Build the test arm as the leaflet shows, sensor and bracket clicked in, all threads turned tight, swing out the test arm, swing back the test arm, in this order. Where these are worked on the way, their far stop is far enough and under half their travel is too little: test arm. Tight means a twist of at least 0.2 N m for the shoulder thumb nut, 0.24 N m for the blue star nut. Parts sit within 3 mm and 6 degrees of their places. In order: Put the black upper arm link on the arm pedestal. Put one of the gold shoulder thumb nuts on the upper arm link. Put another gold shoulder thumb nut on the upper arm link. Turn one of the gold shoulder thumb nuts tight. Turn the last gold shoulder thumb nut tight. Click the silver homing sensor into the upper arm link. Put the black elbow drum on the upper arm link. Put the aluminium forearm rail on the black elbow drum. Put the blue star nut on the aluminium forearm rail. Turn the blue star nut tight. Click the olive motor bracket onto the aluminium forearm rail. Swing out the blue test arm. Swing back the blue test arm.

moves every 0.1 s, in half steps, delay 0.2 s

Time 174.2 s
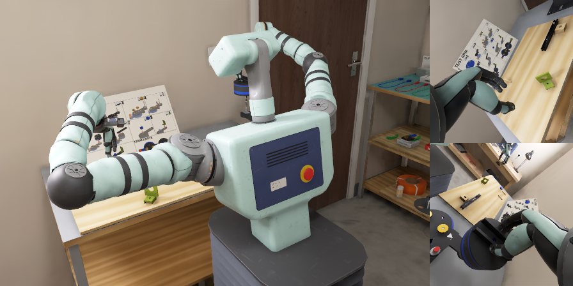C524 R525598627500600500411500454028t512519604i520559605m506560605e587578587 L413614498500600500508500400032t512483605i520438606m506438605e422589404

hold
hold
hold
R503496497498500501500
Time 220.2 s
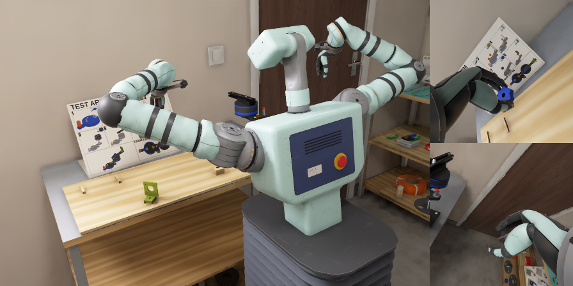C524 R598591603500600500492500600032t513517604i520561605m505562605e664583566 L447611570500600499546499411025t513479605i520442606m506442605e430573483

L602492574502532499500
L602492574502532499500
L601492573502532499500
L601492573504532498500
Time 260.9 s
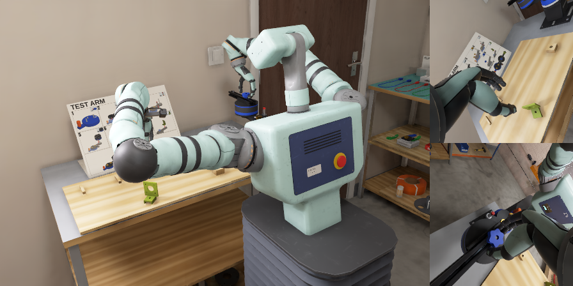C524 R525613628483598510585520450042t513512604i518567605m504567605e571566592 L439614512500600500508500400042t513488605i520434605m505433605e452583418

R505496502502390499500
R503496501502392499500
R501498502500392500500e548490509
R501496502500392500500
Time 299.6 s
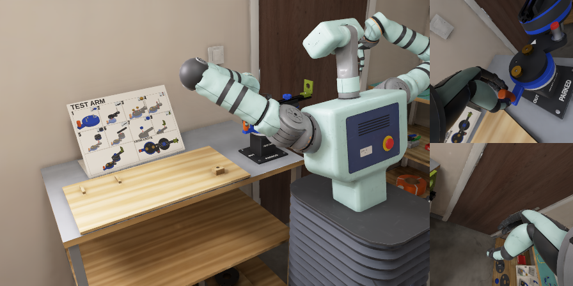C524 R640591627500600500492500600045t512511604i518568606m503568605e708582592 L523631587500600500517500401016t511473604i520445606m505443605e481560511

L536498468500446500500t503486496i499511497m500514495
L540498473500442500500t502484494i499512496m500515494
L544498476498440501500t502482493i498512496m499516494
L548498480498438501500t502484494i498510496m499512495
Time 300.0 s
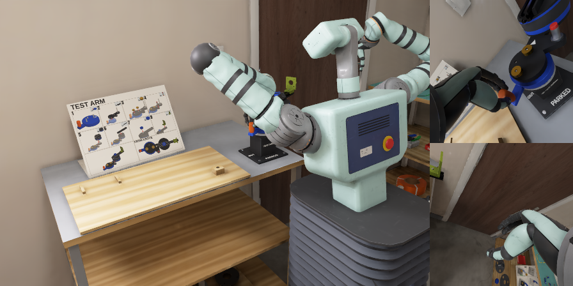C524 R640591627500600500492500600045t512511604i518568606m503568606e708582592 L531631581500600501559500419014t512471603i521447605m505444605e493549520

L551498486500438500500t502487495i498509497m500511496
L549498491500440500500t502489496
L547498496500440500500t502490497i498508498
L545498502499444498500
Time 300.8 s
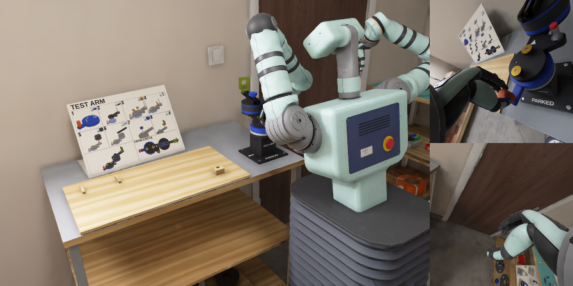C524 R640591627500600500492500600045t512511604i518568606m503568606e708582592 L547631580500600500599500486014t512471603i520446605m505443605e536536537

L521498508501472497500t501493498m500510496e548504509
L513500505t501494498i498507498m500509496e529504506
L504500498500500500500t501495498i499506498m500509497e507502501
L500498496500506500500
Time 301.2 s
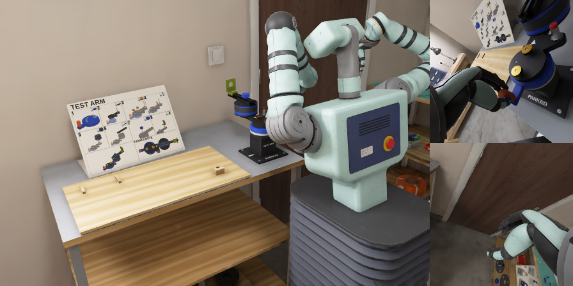C524 R640591627500600500492500600045t512511604i518568606m503568605e708582592 L551631582500600500600500506015t513472603i520446605m506443605e547536538

Lt502491498i499507498m499511496
Lt502486496i498508498m499512495
Lt502485495i498509497m499513494
Lt501487496i498508498m500511496
Lt500494498i499504499m500506498
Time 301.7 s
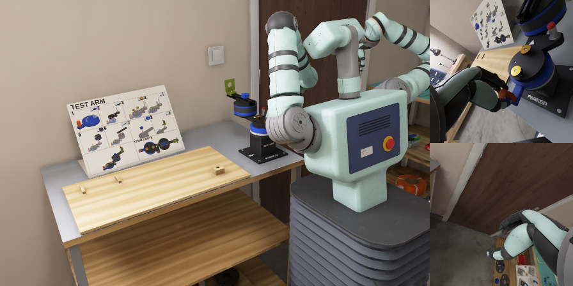C524 R640591627499600500492500600045t512511604i518568606m503568605e708582592 L551631582499600500600501503017t513474604i521445606m505443605e546536538

Lt500501500i501500500m501500500
Lt500501500i500499500m500499500
Lt500502500i500499500m500499500
Lt500502500i499498500m500499500
Lt500503500i500498499m500498499
Lt500509500i499491499m500492499
Lt500510501i499489500m500490500
L498498496i499493500m500494500
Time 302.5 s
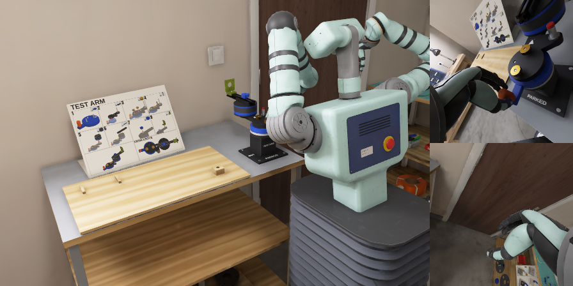C524 R641591627499600500492500600045t512511604i518568606m503568606e707582592 L551631582500600500600500503025t513478604i521441605m505439605e546536538

Li500499500m500500501
hold
Lm500502500
Lt500501500
hold
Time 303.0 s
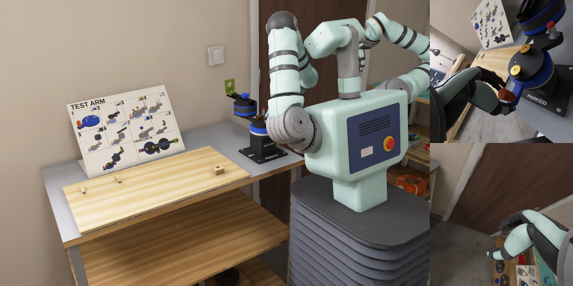C524 R640591627499600500492500600045t512511604i518568606m503568605e707582592 L551631582500600500600500503038t513486605i520435605m505436605e546536538

hold
L499494498
L498484496500502500500
L500474496500506500500
L500462496502520499500e471488480
L500450496502538499500e442488474
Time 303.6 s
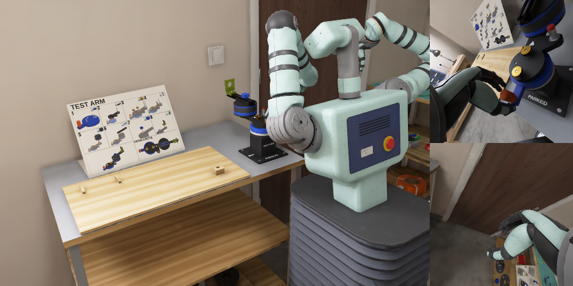C524 R640591627499600500492500600045t512511604i518568606m503568605e707582592 L551628582500600500600500501038t513486605i520435605m505436605e545534536

L498444496500554500500e427490465
L498444496500570500500e408500463
L500446496500574500500e393514468
L500452496500570500500e392528479
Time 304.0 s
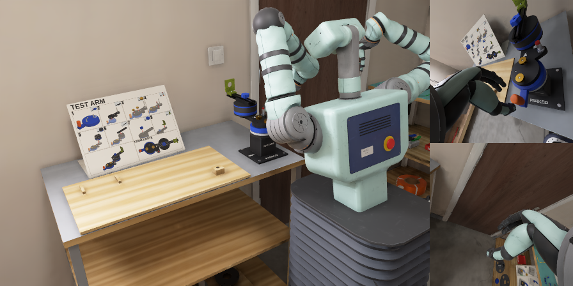C524 R641591627499600500492500600045t512511604i518568606m503568606e707582592 L551617582500600500592500462038t513486605i520435605m505436605e529532528

L498464496500554500500e411532488
L498476496500534500500e444524493
L501486497500518500500
hold
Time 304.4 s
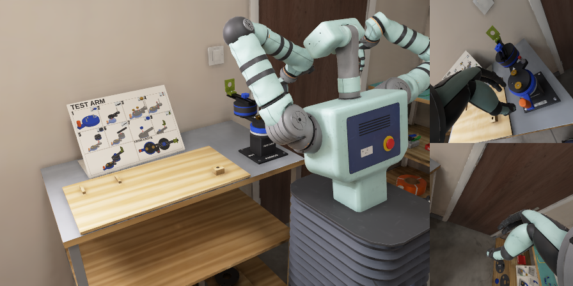C524 R640591627499600500492500600045t512511604i518568606m503568606e708582592 L551609581499600500569501428038t513486605i520435605m505436605e510538524

L501496497499502498500
hold
hold
hold
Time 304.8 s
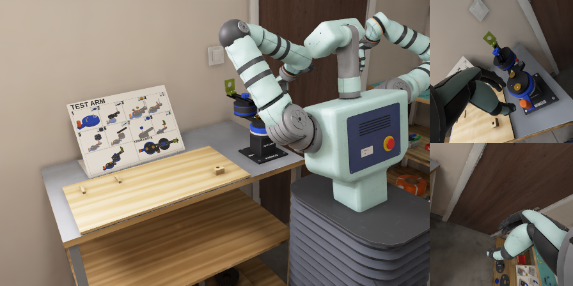C524 R641591627499600500492500600045t512511604i518568606m503568606e708582592 L551609582500600500567500425038t513486605i520435605m505436605e509538524

hold
hold
hold
hold
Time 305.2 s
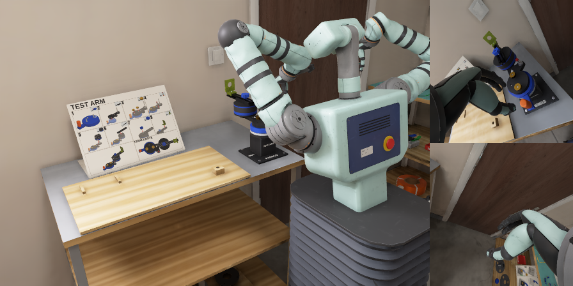C524 R640591627499600500492500600045t512511604i518568606m503568605e708582592 L551609582500600500567500425038t513486605i520435605m505436605e509538524

hold
hold
hold
hold
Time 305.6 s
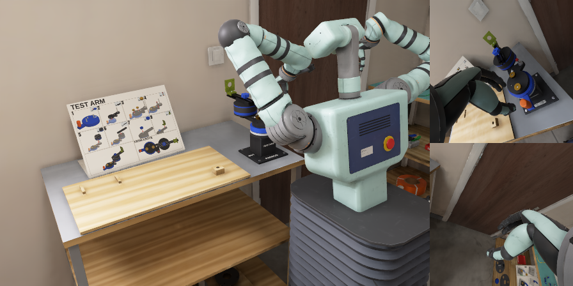C524 R640591627499600500492500600045t512511604i518568606m503568605e708582592 L551609582500600500567500425038t513486605i520435605m505436605e509538524

done
